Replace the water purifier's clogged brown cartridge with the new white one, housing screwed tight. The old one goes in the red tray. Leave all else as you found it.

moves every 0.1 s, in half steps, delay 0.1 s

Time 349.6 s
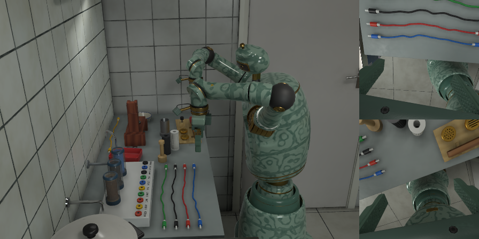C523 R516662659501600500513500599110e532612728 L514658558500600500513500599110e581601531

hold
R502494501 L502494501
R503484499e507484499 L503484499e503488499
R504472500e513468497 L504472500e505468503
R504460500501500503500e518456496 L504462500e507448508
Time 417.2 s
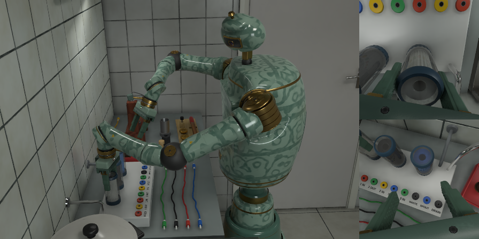C523 R449664597459588475448500585070e492605678 L430691538502600499467499405057e492640504

L504498500503558504500
L502498501501556503500
L501498503499540502500
L502498501
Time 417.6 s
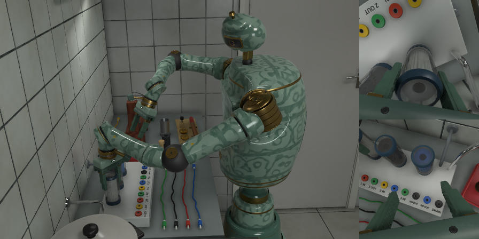C523 R449664596459588475448500585070e492605678 L430691538500600500434500425057e493641503

hold
hold
hold
L502498501498510499521
hold
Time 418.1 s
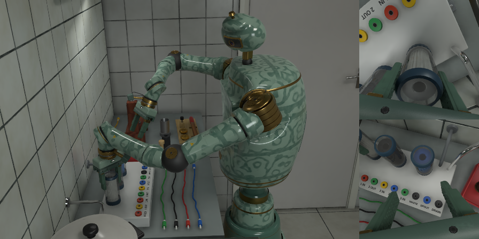C523 R449664597459588475448500585070e492605678 L430691538500600501429501429057e493641503

hold
hold
L501498498
L501488498
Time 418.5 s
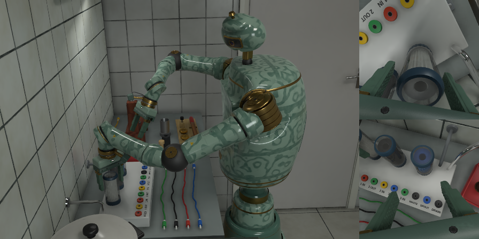C523 R449664597459588475448500585070e492605678 L430691539501600500427500432078e493641503

L501474498
L503454499
L502438501
L504426500500498500500
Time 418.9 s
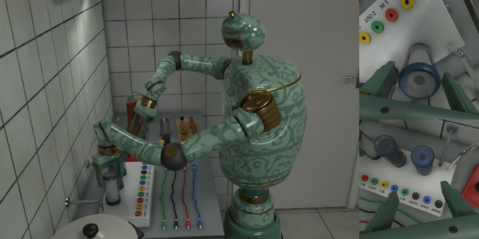C523 R449664597459588475448500585070e492605678 L430686538501600500426500432078e492639502

L509424500500494500500
L522438500500484500500
L536454500501472498500
L546470498501466498500
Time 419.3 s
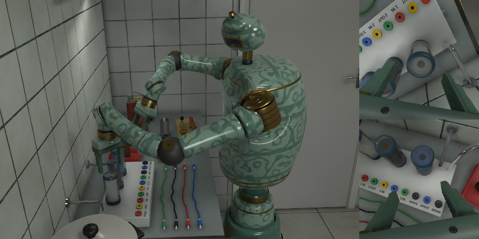C523 R449664597459588475448500585070e492605678 L433670539500600500432500426078e490631496

L546482498501466498500
L538490499501472498500
L530494502501478498500
L517496502501486498500
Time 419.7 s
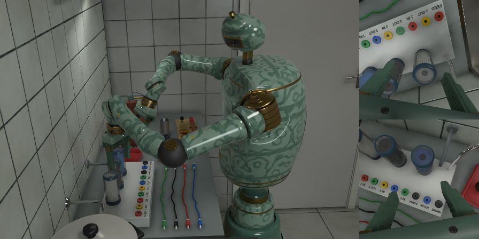C523 R449664597459588475448500585070e492605678 L441666538499600500449500414078e492629490

hold
hold
hold
hold
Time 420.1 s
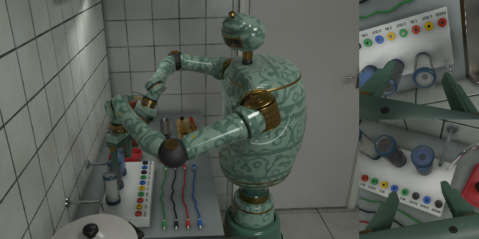C523 R449664597459588475448500585070e492605678 L443666539500600500454500411078e492629489

hold
hold
hold
hold
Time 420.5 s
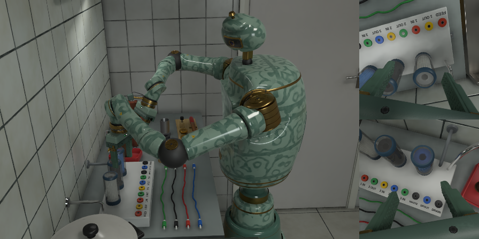C523 R449664597459588475448500585070e492605678 L443666539500600500454500411078e492629489

hold
hold
hold
hold
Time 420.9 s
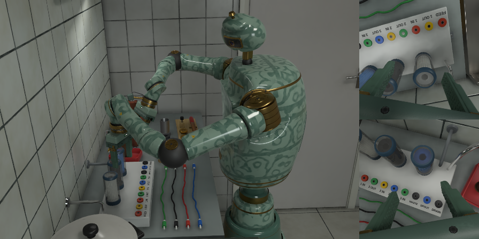C523 R449664597459588475448500585070e492605678 L442666539500600500454500411078e492629489

done
